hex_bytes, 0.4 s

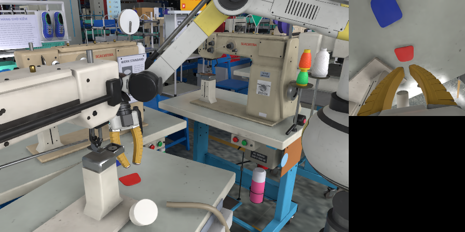R -136 451 752, 18 94 -29, 85 0 52, 15. Camera 1308, 0 36 93, 100 0 0

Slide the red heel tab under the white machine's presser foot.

8867FE972800800800DF1
